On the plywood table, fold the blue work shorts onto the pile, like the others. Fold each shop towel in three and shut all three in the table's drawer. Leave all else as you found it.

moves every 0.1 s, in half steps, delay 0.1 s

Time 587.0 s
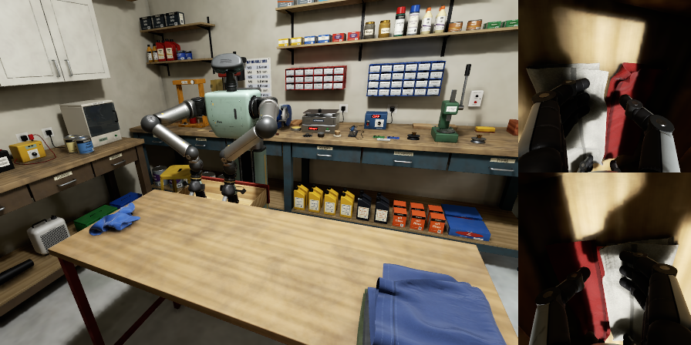C522 R400685592489597476540526588044t500469645i523530647m500530646r477530647e349571622 L451685572489596476460474412044t500532645i523470646m500470646r477470647e506570554

R508476518t500498500i500501500m500501500r500501500 L506478514
R510462526t500495500i500505500m500505500r500505500 L508462520502500500500
R511448532502502500500t500492500i500508500m500508500r500508500 L510448522
R508428528504506498500t500489500i500510500m500511500r500511500 L512430518504498498500
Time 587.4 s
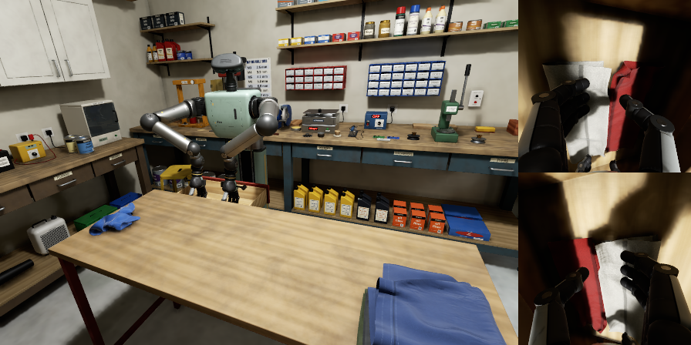C522 R401679596489597476540526588049t500466645i523533647m500533646r477533647e349569622 L452679575489597477460474412045t500532645i523469646m500470646r477470647e506567553

R504414520506510496500t500491500i500509500r500509500 L512414510506498496500
R498408514508512494500e482430514 L512404504508500496500e520424504
R496410514508514494500t500499500i500501500m500501500r500501500 L512408502508502496500t500502500i500499500m500498500r500498500
R492414510506518494500t500497500i500502500m500502500r500502500 L512416500506500496500t500503500i500498500m500497500r500497500
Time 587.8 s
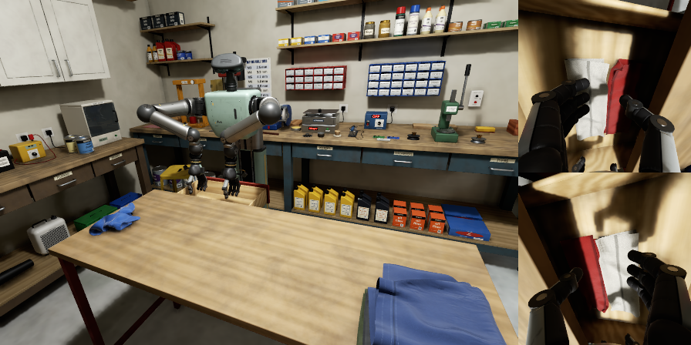C522 R402661600491598481548521585067t500457645i523542647m500542646r477542647e346557623 L454661577491598481460479411045t500532645i523469646m500470646r477470647e510554553

R490422506506520494500t500494500i500505500m500506500r500505500 L512428498504500496500
R486432500504526494500t500490500i500509500m500509500r500509500e490432526 L508440496
R480438494504530496500t500490500i500509500m500509500r500509500e494430526 L506448492i500499500
R476442488502532496500e488450530 L506452490
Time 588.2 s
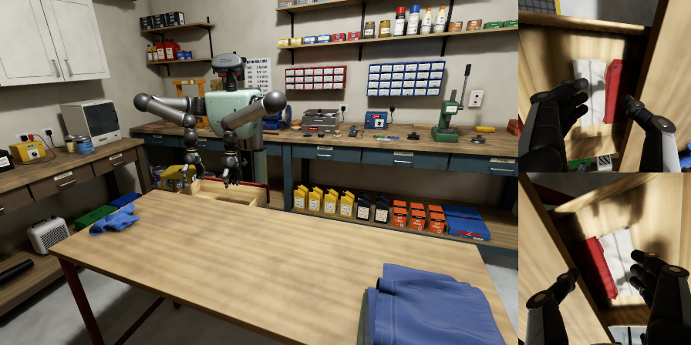C522 R399645601493599486563516576080t500451645i523548647m500548647r477548647e342543629 L456646576492598484459482410050t500534645i523468646m500467646r477467646e517542555

R474444482502534494500e481468534 L506454488
R468448479502534494500e485466534 L504458486
R466450477502534494500m500501500e495456532 L504462484
R466454475502534494500e494462530 L504464484
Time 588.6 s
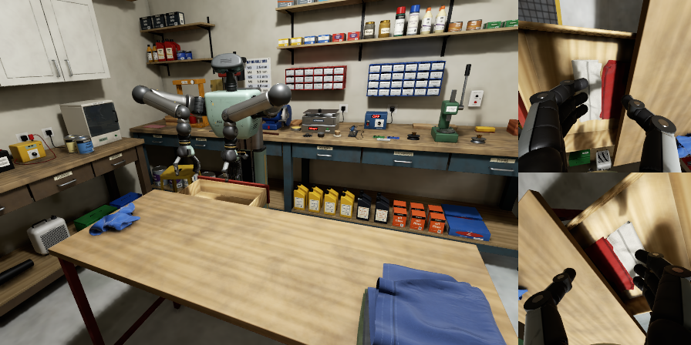C522 R393633597494599489580511558088t500446645i523552647m500552647r477552647e339534636 L457637573492598484460482410050t500534645i523467646m500467646r477467646e522536558

R466456473502534494500 L504464484
R466460475504534496500 L502466484
R468464475504534496500 L498468484e508478510
R468468473502534496500 L498470484e504468514
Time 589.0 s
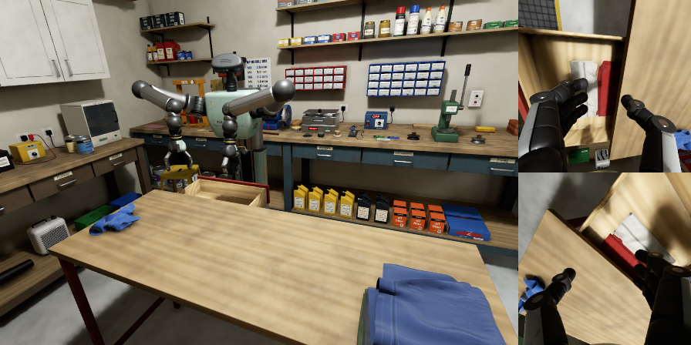C522 R386624591496600493593507536089t500446645i523552647m500553647r477552647e338527642 L458629569492598484459483410050t500534645i523467646m500467646r477467646e527532560

R468468471502534498500e508480504 L498470484498500500500e502462516
R467470469502534498500e516470500 L498472484e502472514
R467472467502534498500e516478496 L496472482498500500500
R465476465504534498500 L496474480
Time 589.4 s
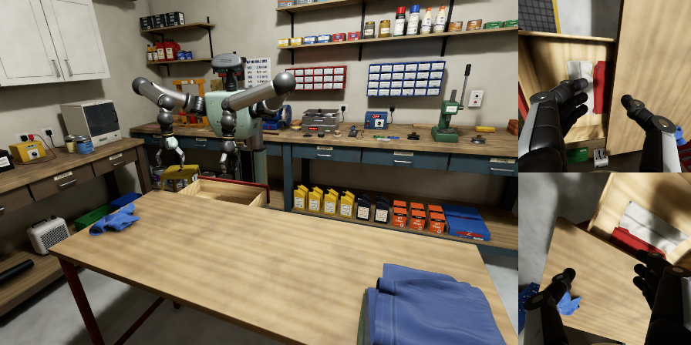C522 R378618584497600495599504511089t500446645i523552647m500553647r477552647e339523644 L457623565492598484460482410050t500534645i523467646m500467646r477467646e528525563

R465476465504532498500 L494474480498500502500
R463478465502532498500e516490488 L494476480
R465476465502534498500e522480488 L496476480498500500500
R469476468502530498500e522486484 L496476482498500500500
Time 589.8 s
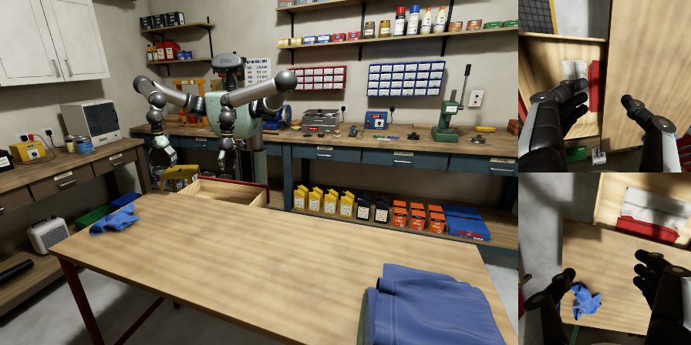C522 R370613576498600498599502486089t500446645i523552647m500553647r477552647e341521642 L456618560492598483460481411050t500534645i523467646m500467646r477467646e529523564

R474480472502526498500e516496484 L496478486
R480486480502520498500 L498484490
R486490486500514500500 L498488492498500500500
R494494494
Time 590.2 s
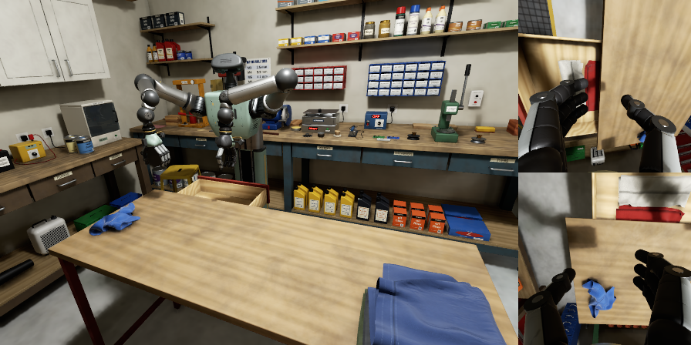C522 R365609570500600500595500469089t500446645i523552647m500553647r477552647e344519640 L455614557492598482460480411050t500534645i523467646m500467646r477467646e530521565

R498496502500502500500
hold
R500498502
hold
hold
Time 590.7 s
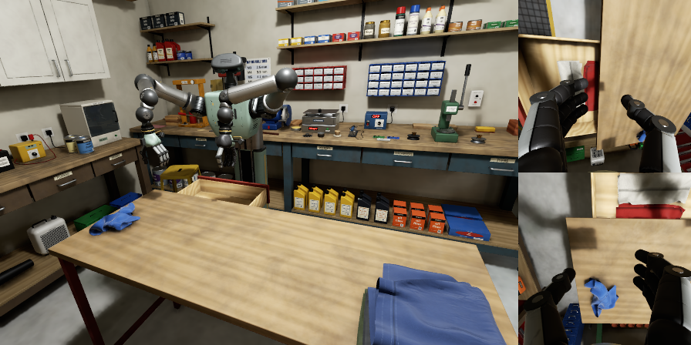C522 R365609569500600500594500467089t500446645i523552647m500553647r477552647e345519639 L455614556492598481460479411050t500534645i523467646m500467646r477467646e530521565

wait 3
L502500502 B503500500
B511499500
B523498500
B534497500
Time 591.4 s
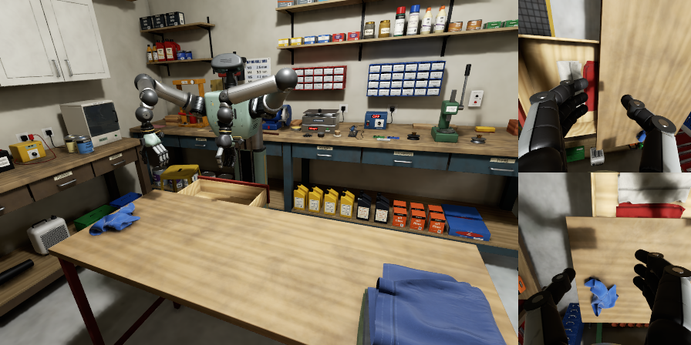C522 R364608569500600500594500467089t500446645i523552647m500553647r477552647e344519637 L455614555491598481460479411050t500534645i523467646m500467646r477467646e529521564

B542497500
B545497500
B546497500
B542497500
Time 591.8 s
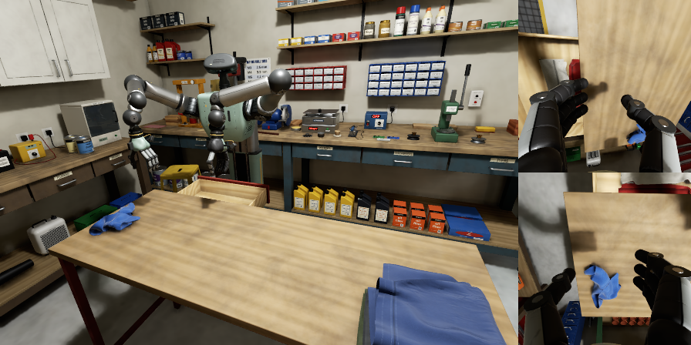C522 R355609552500600501594500467089t500446645i523552647m500553647r477552647e336520622 L446615539492598482460480411050t500534645i523467646m500467646r477467646e521521549

B535497500
B525498500
L502496508 B514499500
hold
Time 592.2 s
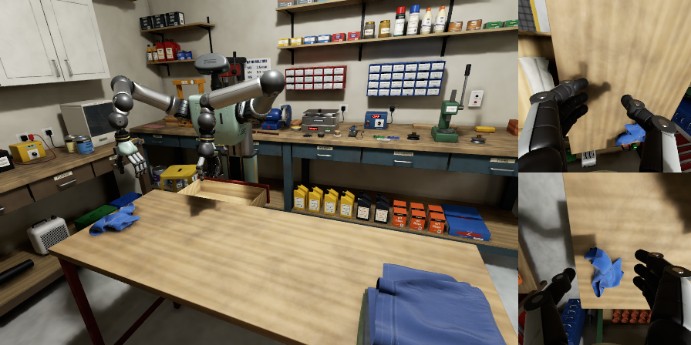C522 R348609539500600501594500467089t500446645i523552647m500553647r477552647e328519609 L438614526492598481460480411050t500534645i523467646m500467646r477467646e514521535

hold
hold
hold
hold
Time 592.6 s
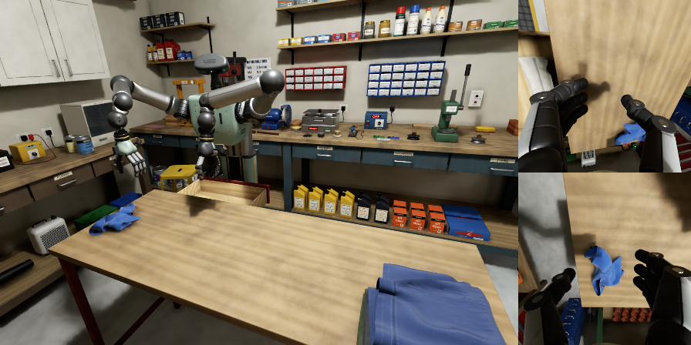C522 R348608539500600500594500467089t500446645i523552647m500553647r477552647e328519609 L438614526491598481460479411050t500534645i523467646m500467646r477467646e513521534

hold
hold
hold
hold
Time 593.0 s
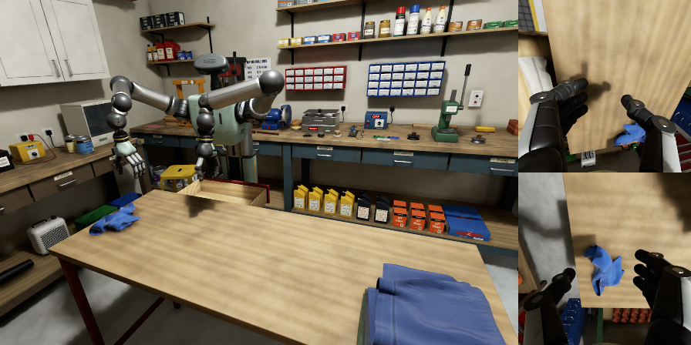C522 R348609538500600501594500467089t500446645i523552647m500553647r477552647e328519608 L438614525492598481460480411050t500534645i523467646m500467646r477467646e513521534

hold
R502508496500504500500t500504500i500497500m500496500r500497500
R504516488500506500500t500507500i500493500m500493500r500493500
R506526480500510500500t500510500i500490500m500490500r500490500
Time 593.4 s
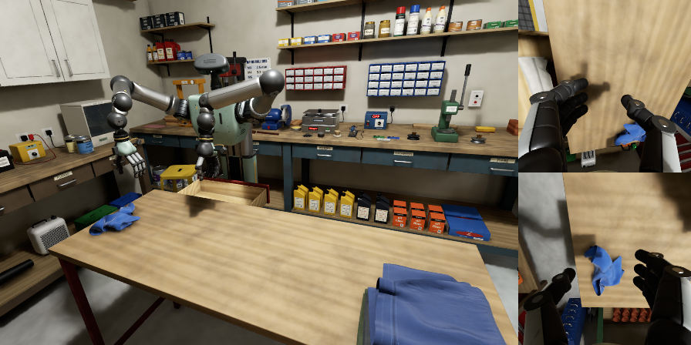C522 R348609538500600500594500466088t500446645i523552647m500552647r477552647e328520608 L438614526492598481460479411050t500534645i523467646m500467646r477467646e513521534

R508534474500516500500t500510500i500489500m500489500r500489500
R509542468500520500500i500488500m500489500r500489500
R511546464498520500500t500506500i500488500m500488500r500488500
R511550462498522500500t500505500i500488500m500488500r500488500
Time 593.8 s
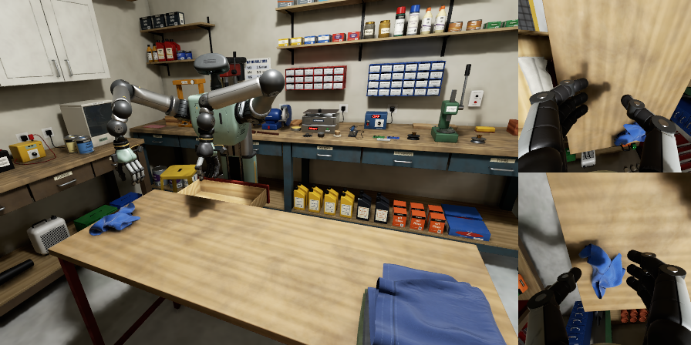C522 R349617532500600501590500456066t500456645i523540647m500540647r477540647e331525601 L438614525492598481460479411050t500534645i523467646m500467646r477467646e513521534

R511550464498522500500t500507500i500495500m500495500r500495500
R509552466500522500500t500509500i500495500m500495500r500495500
R512552470500520500500t500511500m500497500
R514556476498518500500t500503499i500496499m500496499r500496499
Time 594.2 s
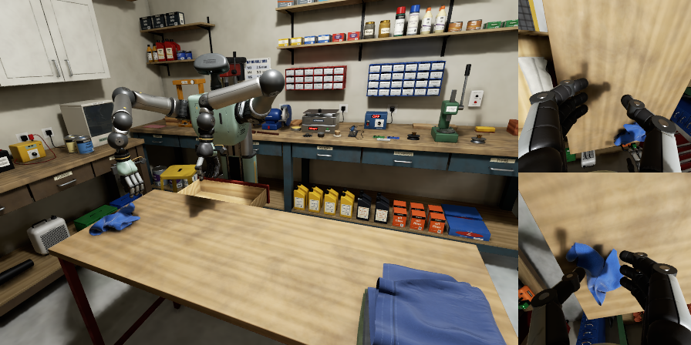C522 R352628524500600501581500442050t500463645i523530647m500531647r477531647e335533593 L438614525492598481460479411050t500534645i523467646m500467646r477467646e513521534

R512554480498514500500t500501500i500499500m500499500r500499500
R510552484498512500500t500503500m500499500r500499500e524534474
R510546486498510500500t500505499i500499500m500499500r500499500
R508532490500508500500t500510498i500495499m500496499r500495499
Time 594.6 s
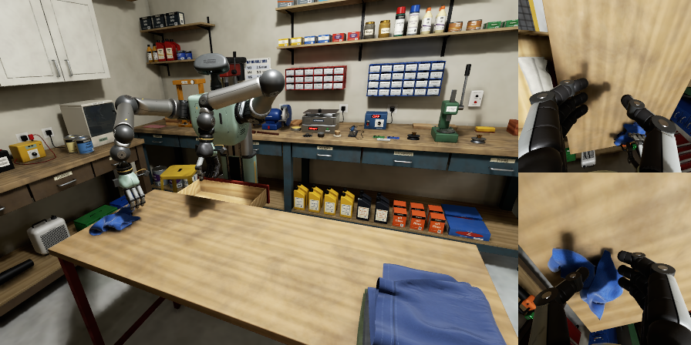C522 R354640518500600500574500433043t500467645i523528647m500528646r477528647e339542587 L438614525492598481460479411050t500534645i523467646m500467646r477467646e513521534

R504522494t500502500i500499500m500500501r500499500
R502510498i500501500m500501500r500501500
R500502502498500500500
Rm500501500
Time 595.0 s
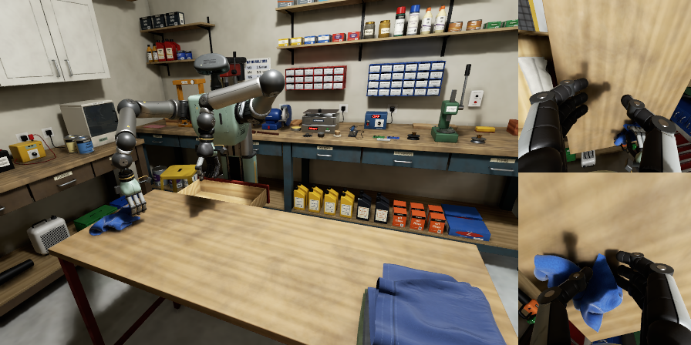C522 R355646516500600501572500430036t500472645i523526646m500527647r477526646e342546585 L438614525492598481460479411050t500534645i523467646m500467646r477467646e513521534

hold
hold
hold
R500502502
R500506504
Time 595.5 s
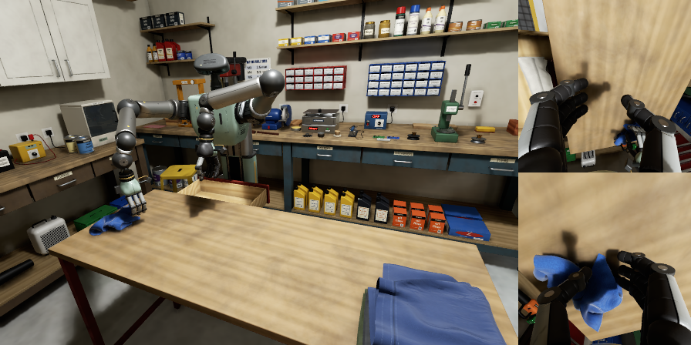C522 R355646516500600500572500430038t500471645i523527646m500528647r477527646e341546585 L438614525492598481460479411050t500534645i523467646m500467646r477467646e513521534

R500510504
R498510504
R498510504
R498508502500502502500
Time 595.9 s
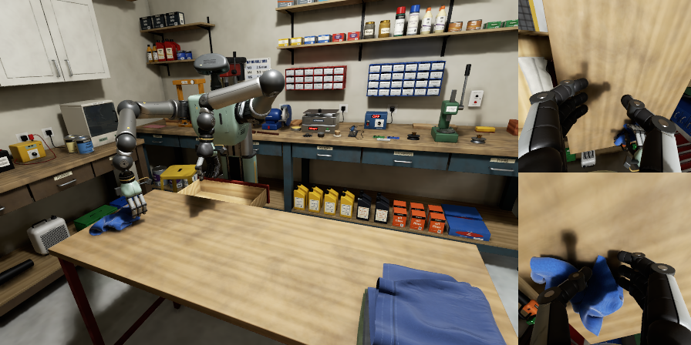C522 R355648516500600500572500430038t500471645i523527646m500528647r477527646e341547585 L438614525492598481460479411050t500534645i523467646m500467646r477467646e513521534

R500508502
R500510504500500500500
R500510504
R498510504
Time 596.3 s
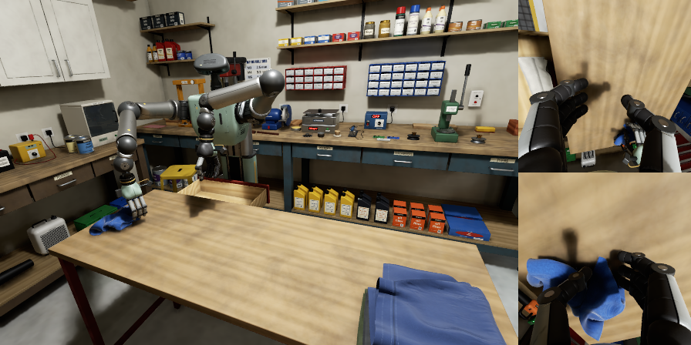C522 R355650517500600500571500430038t500471645i523527646m500528647r477527646e342548584 L438614525492598481460479411050t500534645i523467646m500467646r477467646e513521534

R498510502
R498510502
R500508502
R498508502
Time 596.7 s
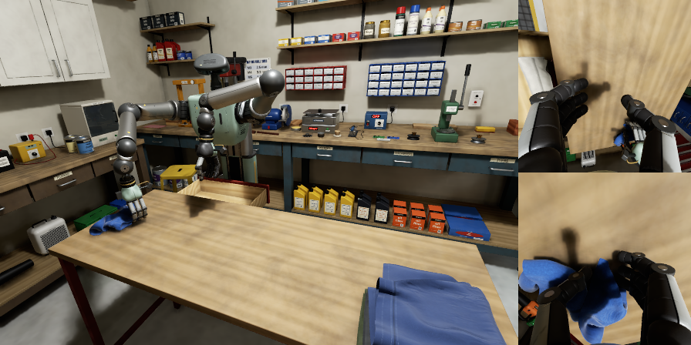C522 R354653516500600500571500430038t500471645i523527646m500528647r477527646e342550584 L438614525492598481460479411050t500534645i523467646m500467646r477467646e513521534

R496506500
R494504496
R494502494
R494502494
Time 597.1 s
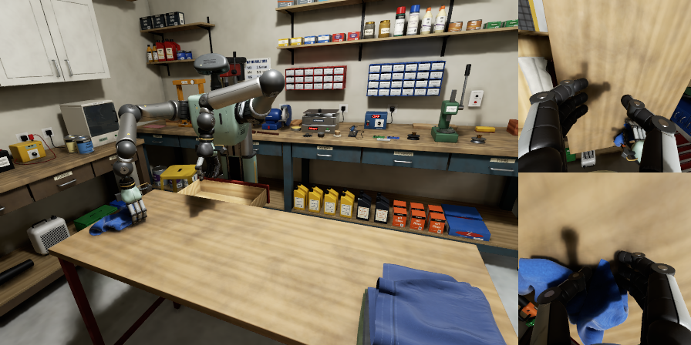C522 R354654516500600500571500430038t500471645i523527646m500528647r477527646e342551583 L438614525492598481460479411050t500534645i523467646m500467646r477467646e513521534

hold
hold
R498498502
hold
